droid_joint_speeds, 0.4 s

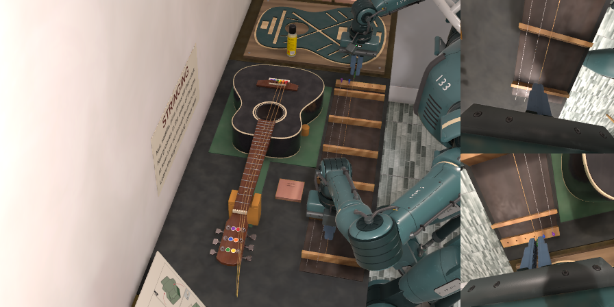R joints 96 94 -117 114 -99 69 113, 321 -452 777, 2 1 -100, 100 -1 2, 5. L joints 89 58 -114 130 74 -72 -16, 321 216 778, -1 0 -100, -100 0 1, 0. Torso joints 323. Base. Camera 284 1339 2086, 17 -71 -69, -98 -22 -2

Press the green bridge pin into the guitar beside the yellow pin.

[0.17, -0.40, 0.35, -0.14, 0.30, 0.44, 0.19, 1.00, 0.38, 0.21, 0.30, -0.18, 0.58, -0.38, -0.50, 1.00, -0.002, 0.000, 0.000, 0.000]
